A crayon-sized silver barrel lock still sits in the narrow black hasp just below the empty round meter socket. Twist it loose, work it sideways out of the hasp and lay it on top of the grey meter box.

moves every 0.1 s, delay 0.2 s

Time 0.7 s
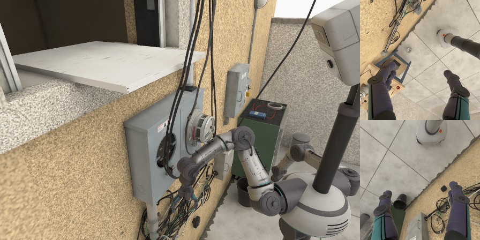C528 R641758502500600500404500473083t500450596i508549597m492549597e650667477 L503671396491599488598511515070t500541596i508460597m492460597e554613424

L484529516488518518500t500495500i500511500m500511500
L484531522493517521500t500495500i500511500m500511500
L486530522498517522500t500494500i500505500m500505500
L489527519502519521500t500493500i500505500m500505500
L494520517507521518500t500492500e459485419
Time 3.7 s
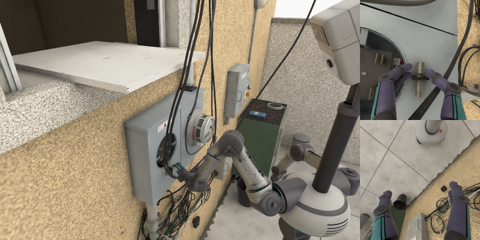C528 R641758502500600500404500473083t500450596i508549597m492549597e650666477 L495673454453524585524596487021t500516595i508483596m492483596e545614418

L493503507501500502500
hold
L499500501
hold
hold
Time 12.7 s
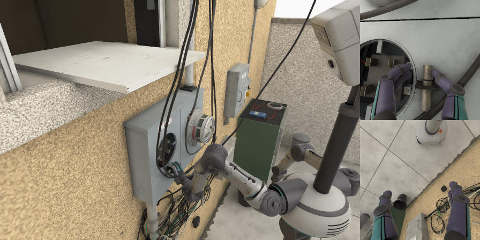C528 R641758502500600500404500473083t500450596i508549597m492549597e650666477 L492673458450486586486599508031t500524597i508482597m492482597e530626412

L501510499t500493499
L501504499t500500499
Lt500503500
hold
hold
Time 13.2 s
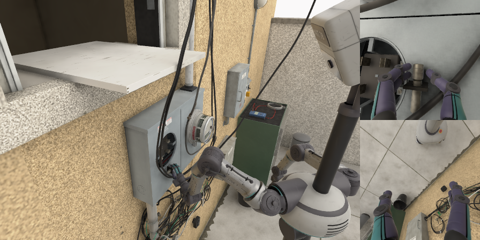C528 R641758502500600500404500473083t500450596i508549597m492549597e650666477 L491676459450485586485599508022t500515595i508482597m492482597e527630413

hold
hold
hold
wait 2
L507500496
L513500493
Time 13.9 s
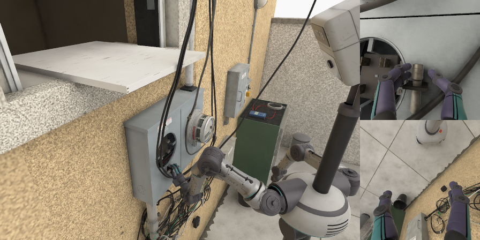C528 R641758502500600500404500473083t500450596i508549597m492549597e650666477 L491676459450485586485599508025t500518596i508482597m492482597e527630413

L514493492
L510486494
L501487499
L493492504
L492497504
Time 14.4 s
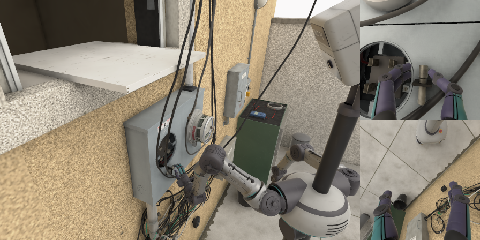C528 R641758502500600500404500473083t500450596i508549597m492549597e650666477 L495674456450485586485599508025t500518596i508482597m492482597e529626412

L494500503
L494501504t500497500
L493500504t500497500
L492499505t500497500
L491499505t500495500
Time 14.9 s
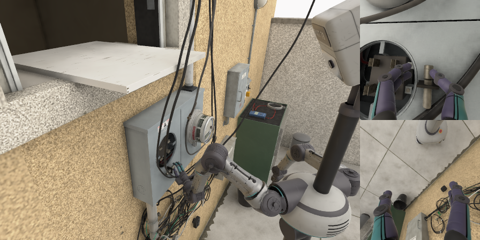C528 R641758502500600500404500473083t500450596i508549597m492549597e650666477 L494672457450486586486599508027t500521596i508482597m492482597e530626412

L493506504t500492500
L497513502t500490499
L500510500t500493499
L501504499t500499500
Lt500503500e498501497
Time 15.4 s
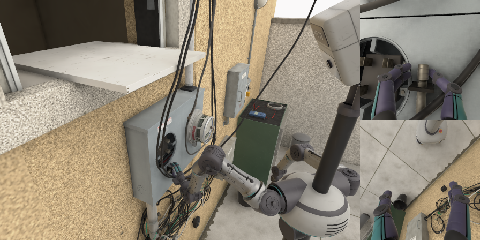C528 R641758502500600500404500473083t500450596i508549597m492549597e650666477 L490675459450485586485599508024t500517596i508482597m492482597e528629413

hold
hold
hold
hold
hold
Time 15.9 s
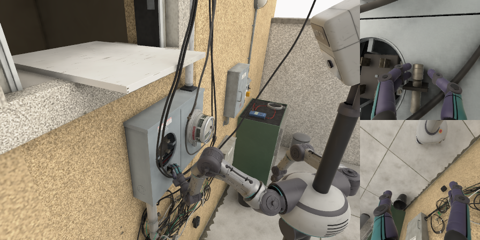C528 R641758502500600500404500473083t500450596i508549597m492549597e650666477 L491676459450485586485599508024t500518596i508482597m492482597e527630413

L506500496
L512500493
L514493492
L511486494
L502487499
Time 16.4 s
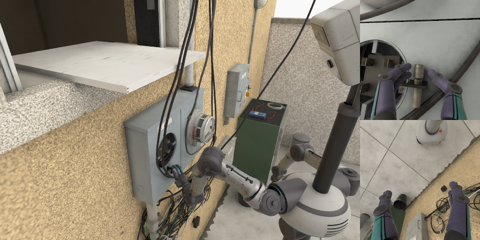C528 R641758502500600500404500473083t500450596i508549597m492549597e650666477 L494676457450485586485599508025t500518596i508482597m492482597e527629412

L493492504
L492497504
L494500503
L493501504t500497500
L493500504
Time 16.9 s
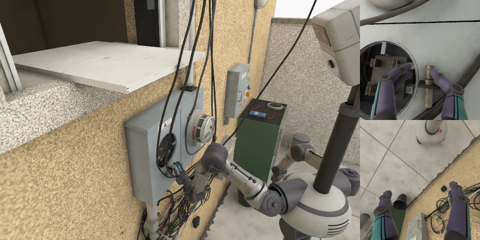C528 R641758502500600500404500473083t500450596i508549597m492549597e650667477 L494672457450486586485599508028t500521596i508482597m492482597e530625412

L492499505t500497500
L491499505t500495500
L492506504t500492500
L497513502
L501510500t500493499
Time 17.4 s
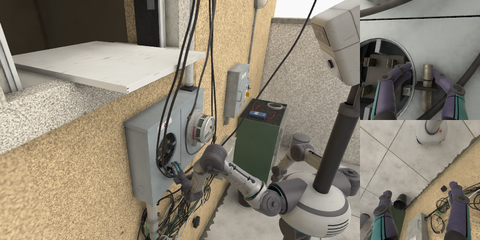C528 R641758502500600500404500473083t500450596i508549597m492549597e650666477 L491673458450486586486599508030t500523597i508482597m492482597e529626412

L501504499t500499500
Lt500502500
Lt500503500
hold
hold
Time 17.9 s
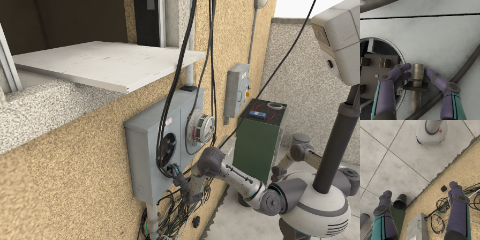C528 R641758502500600500404500473083t500450596i508549597m492549597e650666477 L491676459450485586485599508023t500516596i508482597m492482597e527630413

Lt500501500
hold
hold
hold
hold
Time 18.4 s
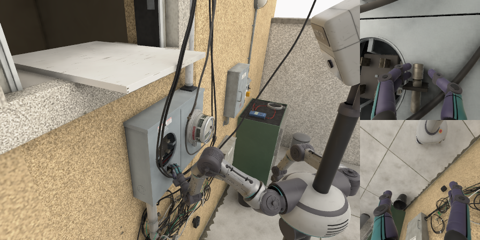C528 R641758502500600500404500473083t500450596i508549597m492549597e650666477 L491676459450485586485599508025t500518596i508482597m492482597e527630413

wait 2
L502497500494500489500i500501500m500501500
L503495500488500478500
L503495499485500474500
L501496499486500475500
L500498499491499484500t500499500
L499499499
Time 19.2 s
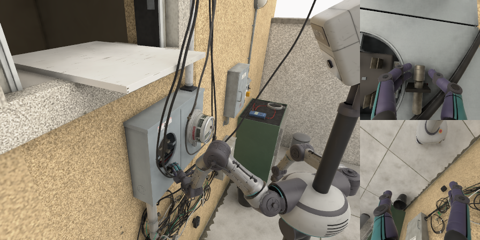C528 R641758502500600500404500473083t500450596i508549597m492549597e650666477 L491675459450510586510599494024t500518596i508483597m492483597e534621411

L499500499499500499500
hold
hold
hold
hold
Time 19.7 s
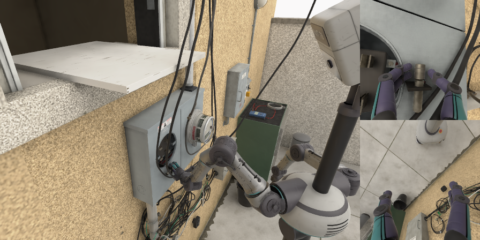C528 R641758502500600500404500473083t500450596i508549597m492549597e650667477 L491675459452524584524596486023t500517596i508483597m492483597e537617410

L500500500499500498500
L500500500498500497500t500496500i500504500m500504500
L500499500498500497500t500495500i500505500m500505500
Lt500495500i500505500m500505500e503498504
Lt500495500i500505500m500505500
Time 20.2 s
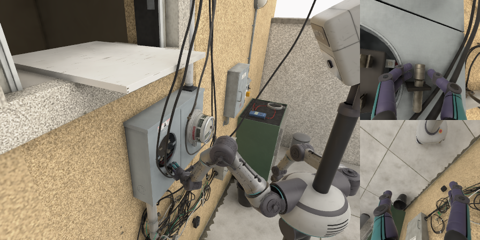C528 R641758502500600500404500473083t500450596i508549597m492549597e650666477 L491675459453526584526595485022t500517596i508483597m492484597e538616410

L501500500502500502500t500499500i500505500m500505500e502502509
L501501500506500510500t500499500i500501500m500501500
L501502500510501518500t500481491i500514494m500514494
L500502500512500521500t500469477i500525485m500526485
L500502500512500521500t500465464i500532477m500532476
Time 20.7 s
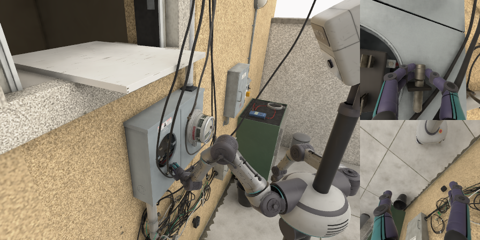C528 R641758502500600500404500473083t500450596i508549597m492549597e650667477 L491675459452522585522597488013t500513597i508488597m492488597e538617413

L500501500512500522500e479525499
L500501500512500522500t500467466
L500501499512500522500i500531478
L501501500512500522500
L501501501513500522500e485531496
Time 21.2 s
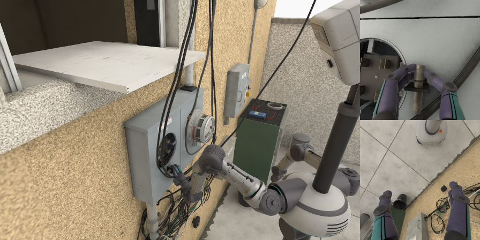C528 R641758502500600500404500473083t500450596i508549597m492549597e650666477 L491676459451483586483598509008t500509595i508490596m492490597e528630415

L502501502513500521500e485531490
L502501503512500522500e487532490
L502501504511500521500e490531492
L502500504507500513500e495519496
L502499504503501505500
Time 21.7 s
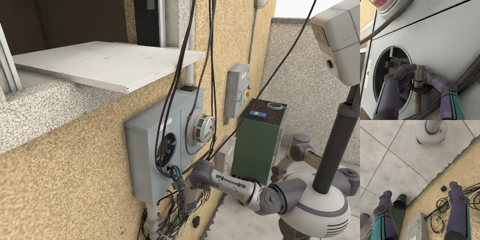C528 R641758502500600500404500473083t500450596i508549597m492549597e650666477 L491676459464448577447580530008t500510595i508490596m492490597e520646412

hold
hold
hold
hold
hold
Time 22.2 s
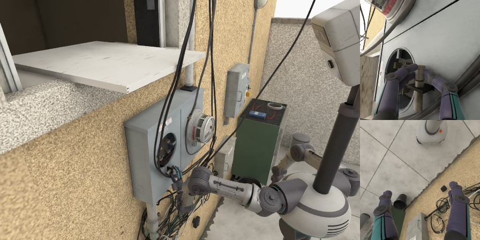C528 R641758502500600500404500473083t500450596i508549597m492549597e650666477 L492676459469440574439572533007t500510595i508492596m492490597e519651411

L500499504
L500499503t500470475i500524484m500526483e498504496
L500499502t500485492i500509495m500511494e498503494
L499499501t500504500i500495500m500496499e498503494
Lt500508501i500491501m500493500e498504495
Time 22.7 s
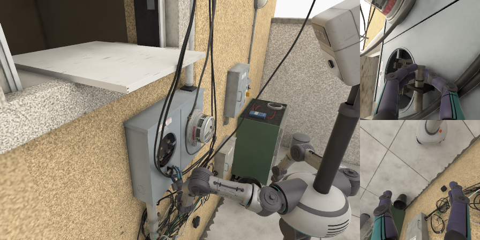C528 R641758502500600500404500473083t500450596i508549597m492549597e650666477 L492676459469440574439572533008t500510595i508492596m492490597e518651410

L498498501501501500500t500508501i500489501m500492500
L497499501496501492500t500507501i500494501m500495501e499492488
L498499501491501483500t500506500
L499499501488501479500
L501499501488501478500t500505500
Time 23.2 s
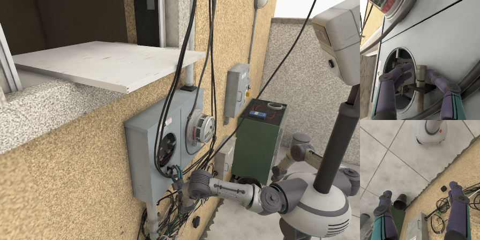C528 R641758502500600500404500473083t500450596i508549597m492549597e650667477 L492676459467442575442575532022t500516596i508483597m492483597e517650406

L502498500488501478500
L501498499488501478500t500502501
L500498499488500479500t500498500
L500497499488500479500t500497500e518468503
L501497499488500478500t500497500e522468510
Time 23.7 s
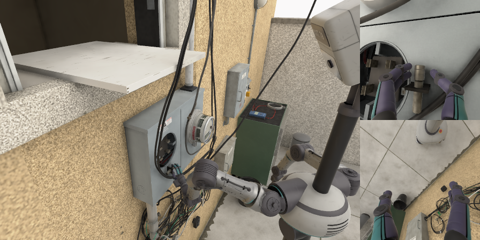C528 R641758502500600500404500473083t500450596i508549597m492549597e650666477 L491676459452480585480597511027t500521596i508483597m492482597e521635402

L501498500489500480500e524471514
L500498500493499488500
hold
L500500499500500499500
hold
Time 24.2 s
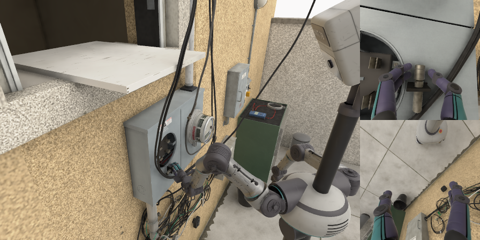C528 R641758502500600500404500473083t500450596i508549597m492549597e650667477 L492675459449510586510599494024t500518596i508483597m492482597e531621406

L500500500
L500499500499500499500t500496500i500504500m500504500
L500499500497500496500t500495500i500505500m500506500e506495506
L500499500497500495500t500495500i500505500m500506500
L501499500498500497500t500495500i500506500m500506500e506496508
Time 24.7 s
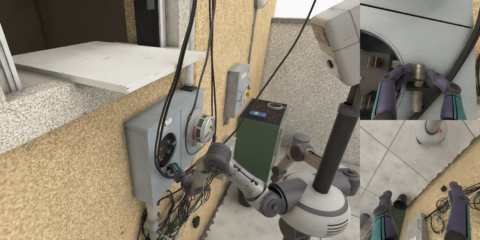C528 R641758502500600500404500473083t500450596i508549597m492549597e650666477 L491675458450512586512599493020t500516596i508484597m492484597e532621405

Lt500495500i500506500m500506500e504498507
L500500500500500500500t500499499i500502499m500502499
L500501500504500506500t500483491i500514494m500515493
L500502500509500515500t500470477i500525485m500526484
L500502500511500521500t500465465i500531477m500532476
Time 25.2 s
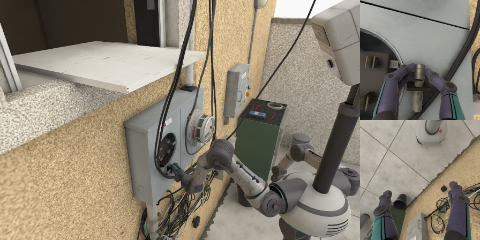C528 R641758502500600500404500473083t500450596i508549597m492549597e650667477 L491675459450515585515598491013t500512596i508488597m492488598e534619409

L500502500512500523500t500467466m500532475
L500502501513500523500t500468468m500533475
L501501502513500523500e482532499
L502501502513500523500
L502501502513500522500
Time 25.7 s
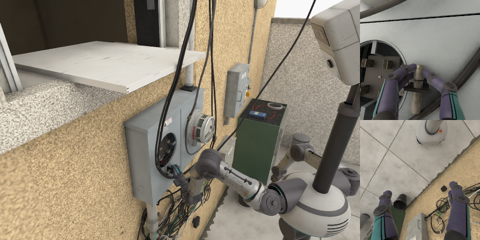C528 R641758502500600500404500473083t500450596i508549597m492549597e650667477 L491676459452478585477597513008t500509594i508490596m492489597e526631411

L501501502510500517500e491526501
L501500501505500509500
Lt500469470m500533474
hold
hold
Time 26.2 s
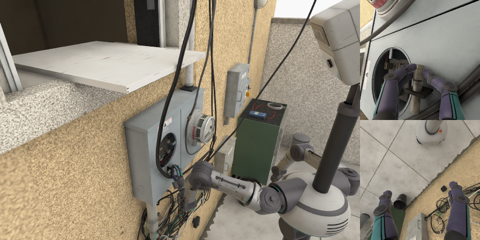C528 R641758502500600500404500473083t500450596i508549597m492549597e650666477 L492676460462451579451583528008t500509594i508490596m492489597e520645411

hold
hold
hold
hold
L503499502496500493500
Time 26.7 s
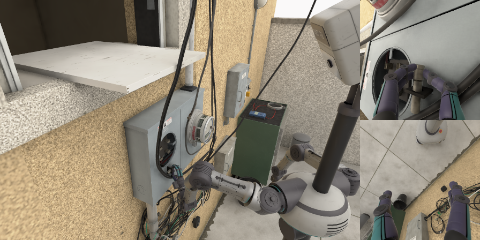C528 R641758502500600500404500473083t500450596i508549597m492549597e650667477 L492676460462452579451583528008t500509594i508490596m492489597e520645411

L506498505492500486500
L507497508489500481500
L508497510488500479500
L509497512488500479500
L509498513488500479500
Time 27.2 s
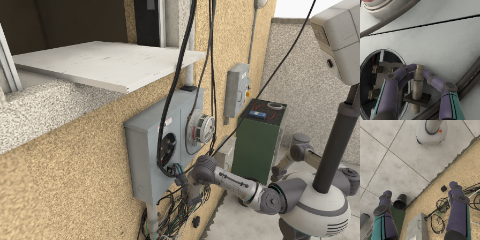C528 R641758502500600500404500473083t500450596i508549597m492549597e650667477 L494676463454471584471594517008t500509594i508490596m492489597e522638410

L509498513489499480500
L508497512490499482500
L507495509492500486500t500469471i500531477m500533473
L507493505494500490500
L507485499497500495500
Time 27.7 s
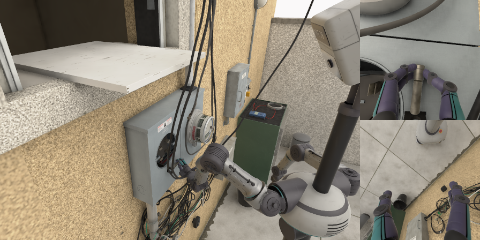C528 R641758502500600500404500473083t500450596i508549597m492549597e650667477 L498675469449505586506600497008t500509594i508490596m492489597e530624410

L509477493499500498500e519479490
L511476486497501495500e528474490
L512477481496500490500e534472488
L507467477501499487500e541471487
L502456475506499485500e552474498
